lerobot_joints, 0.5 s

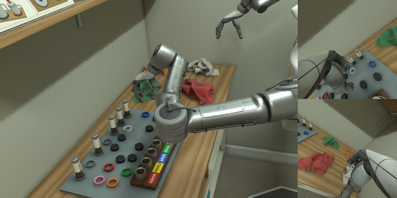R joints 22 138 -15 137 104 -38 47, 471 -400 1101, 0 0 -100, 100 0 0, 104, tips 9 -10 133, 25 112 135, 7 113 135, -11 113 131. L joints 73 53 -56 114 55 -95 78, 681 163 998, -1 0 -100, -99 -14 1, 44, tips 14 -21 134, 25 -81 135, 7 -81 135, -11 -44 71. Torso joints 620. Base. Camera 64 1085 1602, 48 -73 -49, -86 -49 -12
{"right_j1.pos": 22.1, "right_j2.pos": 137.7, "right_j3.pos": -14.7, "right_j4.pos": 137.0, "right_j5.pos": 103.6, "right_j6.pos": -37.5, "right_j7.pos": 47.5, "right_grip.pos": 100, "right_thumb_x.pos": 8.8, "right_thumb_y.pos": -10.0, "right_thumb_z.pos": 133.1, "right_index_x.pos": 24.9, "right_index_y.pos": 112.2, "right_index_z.pos": 134.9, "right_middle_x.pos": 6.5, "right_middle_y.pos": 112.7, "right_middle_z.pos": 135.3, "right_ring_x.pos": -11.4, "right_ring_y.pos": 113.1, "right_ring_z.pos": 131.3, "left_j1.pos": 72.6, "left_j2.pos": 52.5, "left_j3.pos": -55.6, "left_j4.pos": 114.2, "left_j5.pos": 54.6, "left_j6.pos": -94.7, "left_j7.pos": 78.0, "left_grip.pos": 42, "left_thumb_x.pos": 13.7, "left_thumb_y.pos": -20.7, "left_thumb_z.pos": 133.6, "left_index_x.pos": 25.3, "left_index_y.pos": -80.8, "left_index_z.pos": 135.2, "left_middle_x.pos": 6.9, "left_middle_y.pos": -80.9, "left_middle_z.pos": 135.1, "left_ring_x.pos": -10.8, "left_ring_y.pos": -43.6, "left_ring_z.pos": 71.1, "t1.pos": 619.6, "forward.pos": 0.0, "left.pos": 0.0, "turn_left.pos": 0.0}

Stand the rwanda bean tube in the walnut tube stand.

{"right_j1.pos": 22.2, "right_j2.pos": 137.7, "right_j3.pos": -14.9, "right_j4.pos": 137.1, "right_j5.pos": 103.5, "right_j6.pos": -37.4, "right_j7.pos": 47.5, "right_grip.pos": 100, "right_thumb_x.pos": 8.8, "right_thumb_y.pos": -9.9, "right_thumb_z.pos": 133.1, "right_index_x.pos": 24.9, "right_index_y.pos": 112.2, "right_index_z.pos": 134.9, "right_middle_x.pos": 6.5, "right_middle_y.pos": 112.7, "right_middle_z.pos": 135.4, "right_ring_x.pos": -11.4, "right_ring_y.pos": 113.1, "right_ring_z.pos": 131.4, "left_j1.pos": 74.2, "left_j2.pos": 43.0, "left_j3.pos": -59.6, "left_j4.pos": 86.1, "left_j5.pos": 50.1, "left_j6.pos": -80.7, "left_j7.pos": 64.4, "left_grip.pos": 42, "left_thumb_x.pos": 13.5, "left_thumb_y.pos": -20.8, "left_thumb_z.pos": 133.6, "left_index_x.pos": 26.0, "left_index_y.pos": -80.1, "left_index_z.pos": 135.1, "left_middle_x.pos": 6.9, "left_middle_y.pos": -80.9, "left_middle_z.pos": 135.1, "left_ring_x.pos": -11.3, "left_ring_y.pos": -43.9, "left_ring_z.pos": 70.4, "t1.pos": 620.9, "forward.pos": -0.1, "left.pos": 0.1, "turn_left.pos": 0.0}
